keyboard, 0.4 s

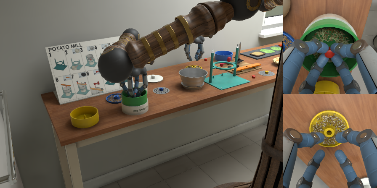R 333 557 1751, 0 100 -1, -73 0 -69, 39, tips 0 -29 179, 29 0 179, 0 29 179, -29 0 179. L -58 556 1200, 0 100 0, 97 0 -25, 13, tips 0 16 178, 17 0 177, 0 -17 177, -16 0 178. Base. Camera 642, -2 42 91, 100 4 0

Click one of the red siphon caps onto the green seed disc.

R> d1 r1 s1 x1 L> r6 s1 x13
